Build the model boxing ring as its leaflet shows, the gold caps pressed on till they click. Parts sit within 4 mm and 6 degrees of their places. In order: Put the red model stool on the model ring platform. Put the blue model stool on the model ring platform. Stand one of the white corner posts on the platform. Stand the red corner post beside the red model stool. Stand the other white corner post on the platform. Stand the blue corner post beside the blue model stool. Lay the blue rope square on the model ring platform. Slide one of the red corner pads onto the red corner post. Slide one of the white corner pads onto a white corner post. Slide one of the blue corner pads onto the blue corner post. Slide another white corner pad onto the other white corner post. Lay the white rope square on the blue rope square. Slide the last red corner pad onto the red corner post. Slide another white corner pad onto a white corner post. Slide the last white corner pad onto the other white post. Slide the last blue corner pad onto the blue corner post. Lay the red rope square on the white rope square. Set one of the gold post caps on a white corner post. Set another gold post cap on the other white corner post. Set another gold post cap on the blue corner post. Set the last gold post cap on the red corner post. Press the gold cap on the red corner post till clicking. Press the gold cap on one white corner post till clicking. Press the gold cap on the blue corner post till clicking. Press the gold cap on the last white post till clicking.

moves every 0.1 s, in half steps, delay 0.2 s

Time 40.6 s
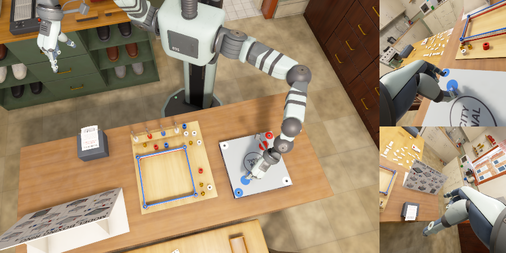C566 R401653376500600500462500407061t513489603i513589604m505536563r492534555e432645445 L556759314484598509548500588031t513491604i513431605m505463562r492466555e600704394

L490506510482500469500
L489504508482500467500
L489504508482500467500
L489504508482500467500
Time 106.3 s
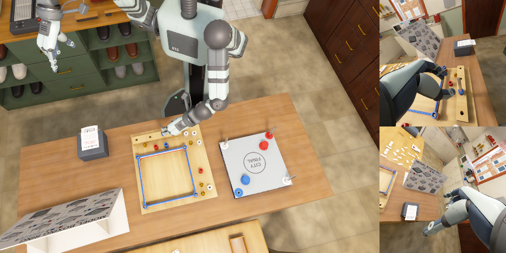C566 R400653376500600500462500407061t513489603i513589604m505536563r492534555e432645445 L468744360462585537569500572035t513484604i520437605m506437605r491466555e513654399

L489504508500500500500
hold
hold
hold
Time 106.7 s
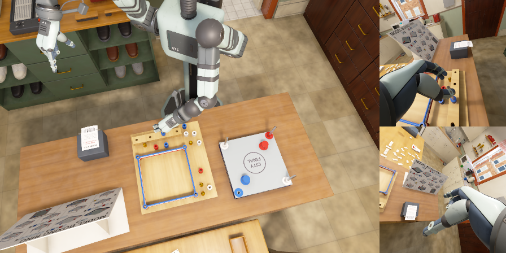C566 R400653376500600500462500407061t513489603i513589604m505536563r492534555e432645445 L463746363462585537569500572035t513484604i520437605m506437605r491466555e512654400

hold
hold
L502500502
L504500501
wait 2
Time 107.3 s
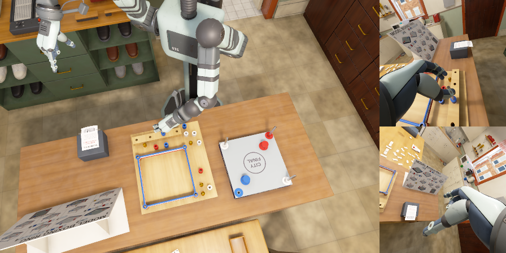C566 R400653376500600500462500407061t513489603i513589604m505536563r492534555e432645445 L463746363462585537569500572035t513484604i520437605m506437605r491466555e512654400

hold
L502508500
L502522500
L502542500
L502560500
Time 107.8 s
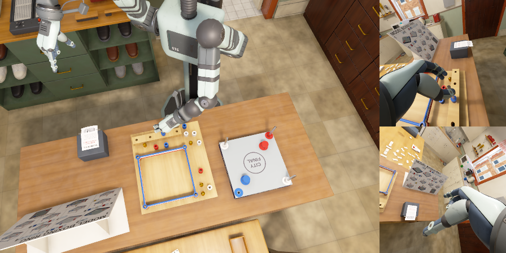C566 R400653376500600500462500407061t513489603i513589604m505536563r492534555e432645445 L463747362462585537569500572035t513484604i520437605m506437605r491466555e512655398

L502574500
L500580502
L501578504
L503568504
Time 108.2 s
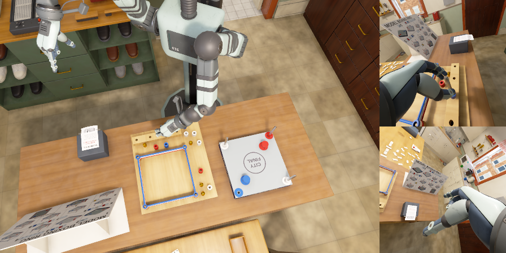C566 R400653376500600500462500407061t513489603i513589604m505536563r492534555e432645445 L463758362462585537569500572035t513484604i520437605m506437605r491466555e510662392

L502550502
L502530502
L500512502
hold
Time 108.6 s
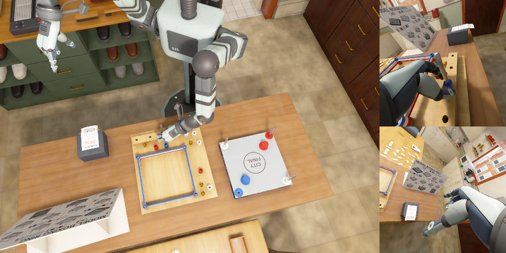C566 R400653376500600500462500407061t513489603i513589604m505536563r492534555e432645445 L463773362462585537570500572035t513484604i520437605m506437605r491466555e509673383

hold
Lm499499500
Lt500498500i500501500m499501500
Lt500495500i500505500m499505500
L503502506t500492500i500508500m500508500
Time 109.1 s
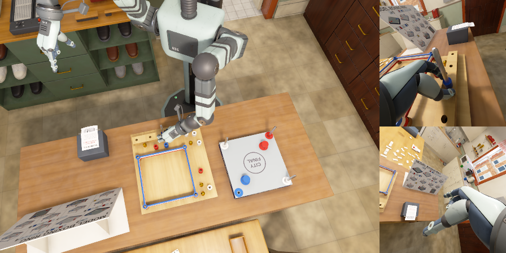C566 R400653376500600500462500407061t513489603i513589604m505536563r492534555e432645445 L463774362461585536569501572034t513484604i520437605m506438605r491466555e509674383

L503502506t500489500i500510500m500511500
Lt500499500i500499500m500501500
Lt500493498i500503499m499503499r500500499
Lt501487496i499506498m499505498r500500498
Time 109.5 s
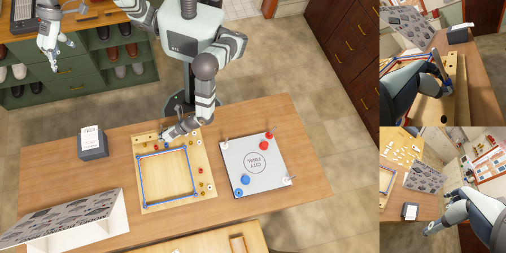C566 R400653376500600500462500407061t513489603i513589604m505536563r492534555e432645445 L463774362461585536569501572018t513476604i520445605m506445605r491466555e509674383

Lt502482494i499510497m499508497r500500497
Li499508498
Lr500500498
Lm500507498r500500498
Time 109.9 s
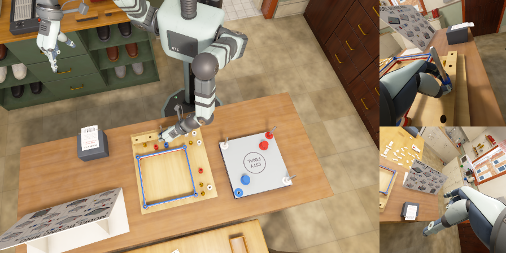C566 R400653376500600500462500407061t513489603i513589604m505536563r492534555e432645445 L463774362461585536569501572015t513473603i520446604m505446604r491466553e509674383

Lt501486495r500500498
L502498502r500500498
L503488504
L503476504t501489496i499506498m500506498r500499498
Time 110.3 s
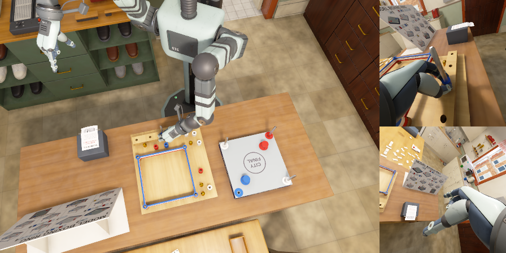C566 R400653376500600500462500407061t513489603i513589604m505536563r492534555e432645445 L463774362462585536569501572014t513473603i520446605m505446604r491466551e509674383

L500460502t501492498i499505499m500505499
L500450502r500499498
L500444502
L504444501t501489497i499506499m499506498r500499499e503464528
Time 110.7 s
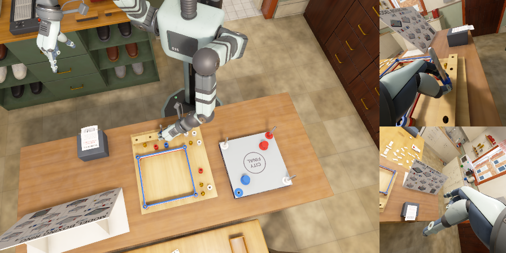C566 R400653376500600500462500407061t513489603i513589604m505536563r492534555e432645445 L463767362462585537569500572015t513473604i520446605m506446605r491465548e509668387

L515442491500496500500e511464526
L527442481500494500500e523466522
L543456467500490500500
L557474457500484500500
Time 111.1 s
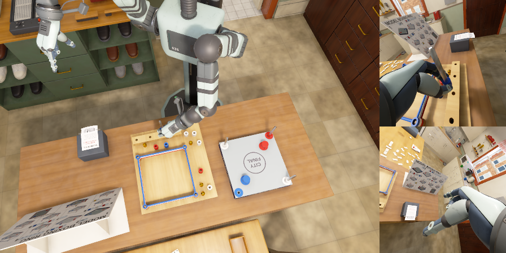C566 R400653376500600500462500407061t513489603i513589604m505536563r492534555e432645445 L466755360461585535568500574015t513473604i520446605m505446605r491465547e512660393

L573490445500476500500
L584500437500468498500
L587506435498464498500
L586506437498462498500
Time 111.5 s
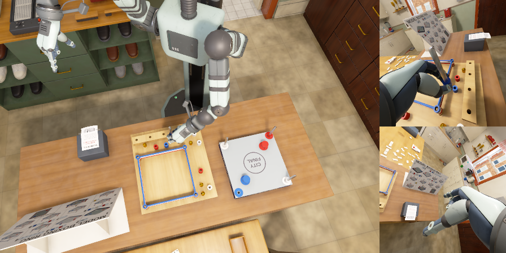C566 R400653376500600500462500407061t513489603i513589604m505536563r492534555e432645445 L478752351457585530557500582015t513473604i520446605m505446605r491465547e519657392

L584506439497462496500
L578506440499462496500e518506486
L575504443500462498500e512508488
L573504443498462498500
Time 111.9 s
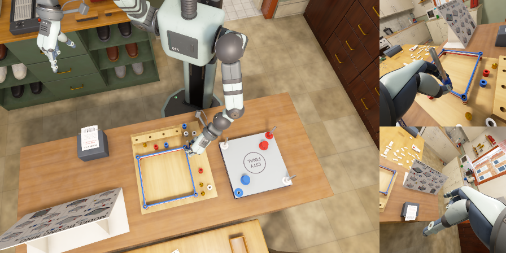C566 R400653376500600500462500407061t513489603i513589604m505536563r492534555e432645445 L495754337452586517533500594015t513473604i520446605m505446605r491465547e527658388

L575506445497460496500
L575504445499460496500
L575504443500462498500
L576504441500462498500
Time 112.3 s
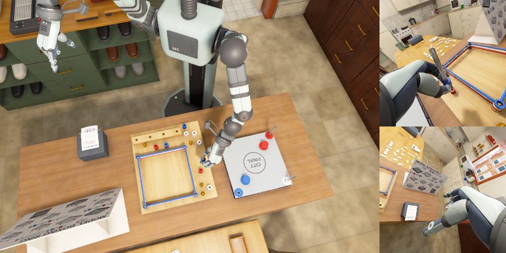C566 R400653376500600500462500407061t513489603i513589604m505536563r492534555e432645445 L513755322451587500501500600015t513473604i520446605m505446605r491465547e530660385

L580506438499462496500
L584506437499462496500
L581504436500466498500t500489497i499507498m500506498r500499499
L580506438500470498500t500490497i499506498
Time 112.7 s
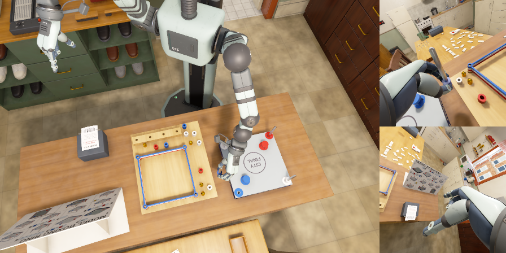C566 R400653376500600500462500407061t513489603i513589604m505536563r492534555e432645445 L527756310454588489478500597015t513473604i520446605m505446605r491465547e533662383

L568516449500478498500
L552528462500484498500
L534530475500490498500
L520524486
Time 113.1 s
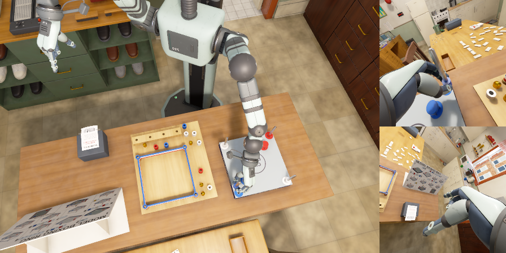C566 R401653376500600500462500407061t513489603i513589604m505536563r492534555e432645445 L543759297457588481459500591015t512474604i520447605m505447605r491464546e538668378

hold
hold
L499498504500498500500
L499498504
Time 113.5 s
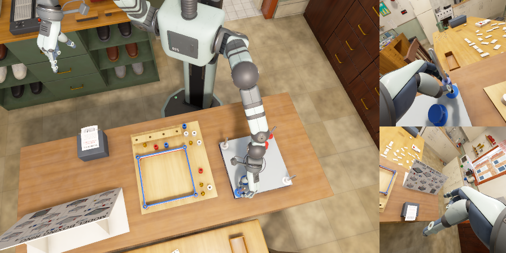C566 R401653375500600500462500407061t513489603i513589604m505536563r492534555e432645445 L547764294458589479456501590015t512474604i520447605m505447605r491464546e541673374

hold
hold
hold
hold
L497496505
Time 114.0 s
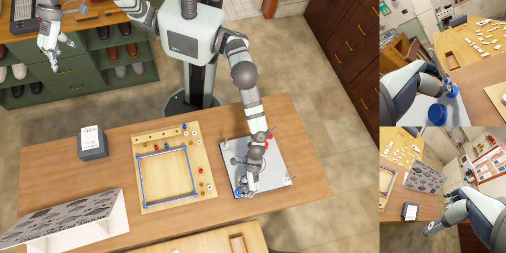C566 R401653376500600500462500407061t513489603i513589604m505536563r492534555e432645445 L547764294459589479455500590015t512474604i520447605m505447605r491464546e540673374

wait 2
L498498502
hold
L500498502498500500500
L501500504494500501500
L501504506493500503500
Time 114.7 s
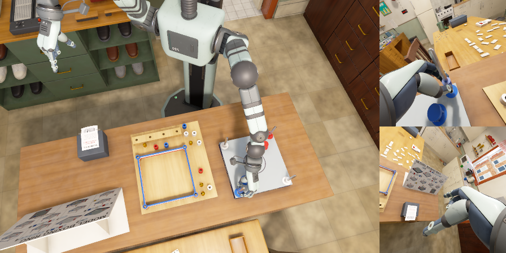C566 R401653376500600500462500407061t513489603i513589604m505536563r492534555e432645445 L547764294459589479455501590015t512474604i520447605m505447605r491464546e540673374

L501508506493500503500
L501508504
L501508504e495514493
L500508502
